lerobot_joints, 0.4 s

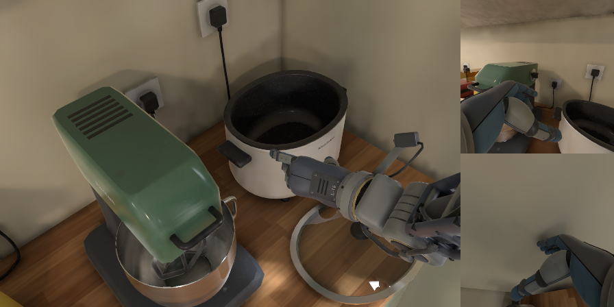R joints 70 -25 -6 142 97 30 -3, 407 -439 453, 99 -13 -7, -15 -89 -43, 81, tips 13 -10 103, 18 89 104, 3 90 105, -11 90 102. L joints -21 13 16 136 49 -52 33, 657 -75 296, 68 -51 -52, -69 -69 -22, 51, tips 13 4 104, 13 -83 105, 5 -37 62, -9 -34 55. Torso joints 610. Camera 381 275 758, 56 -43 -71, -66 -75 -7
{"right_j1.pos": 69.6, "right_j2.pos": -25.2, "right_j3.pos": -6.2, "right_j4.pos": 141.8, "right_j5.pos": 96.6, "right_j6.pos": 30.0, "right_j7.pos": -3.2, "right_grip.pos": 100, "right_thumb_x.pos": 12.5, "right_thumb_y.pos": -10.3, "right_thumb_z.pos": 103.3, "right_index_x.pos": 17.8, "right_index_y.pos": 89.0, "right_index_z.pos": 104.3, "right_middle_x.pos": 3.3, "right_middle_y.pos": 89.6, "right_middle_z.pos": 105.3, "right_ring_x.pos": -10.6, "right_ring_y.pos": 89.9, "right_ring_z.pos": 102.2, "left_j1.pos": -20.6, "left_j2.pos": 12.6, "left_j3.pos": 16.4, "left_j4.pos": 136.5, "left_j5.pos": 48.7, "left_j6.pos": -52.5, "left_j7.pos": 32.9, "left_grip.pos": 63, "left_thumb_x.pos": 13.0, "left_thumb_y.pos": 4.0, "left_thumb_z.pos": 104.2, "left_index_x.pos": 12.9, "left_index_y.pos": -82.5, "left_index_z.pos": 104.9, "left_middle_x.pos": 4.9, "left_middle_y.pos": -36.5, "left_middle_z.pos": 62.0, "left_ring_x.pos": -8.7, "left_ring_y.pos": -33.6, "left_ring_z.pos": 55.1, "t1.pos": 609.6}

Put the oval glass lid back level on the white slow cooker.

{"right_j1.pos": 69.6, "right_j2.pos": -25.2, "right_j3.pos": -6.2, "right_j4.pos": 141.8, "right_j5.pos": 96.6, "right_j6.pos": 30.0, "right_j7.pos": -3.3, "right_grip.pos": 100, "right_thumb_x.pos": 12.5, "right_thumb_y.pos": -10.3, "right_thumb_z.pos": 103.3, "right_index_x.pos": 17.8, "right_index_y.pos": 89.0, "right_index_z.pos": 104.3, "right_middle_x.pos": 3.3, "right_middle_y.pos": 89.6, "right_middle_z.pos": 105.3, "right_ring_x.pos": -10.6, "right_ring_y.pos": 89.9, "right_ring_z.pos": 102.2, "left_j1.pos": -26.1, "left_j2.pos": 24.7, "left_j3.pos": 19.7, "left_j4.pos": 138.3, "left_j5.pos": 48.7, "left_j6.pos": -62.5, "left_j7.pos": 40.9, "left_grip.pos": 63, "left_thumb_x.pos": 12.9, "left_thumb_y.pos": 4.3, "left_thumb_z.pos": 104.1, "left_index_x.pos": 13.0, "left_index_y.pos": -82.7, "left_index_z.pos": 104.8, "left_middle_x.pos": 4.9, "left_middle_y.pos": -36.5, "left_middle_z.pos": 62.7, "left_ring_x.pos": -8.7, "left_ring_y.pos": -34.3, "left_ring_z.pos": 54.5, "t1.pos": 609.6}
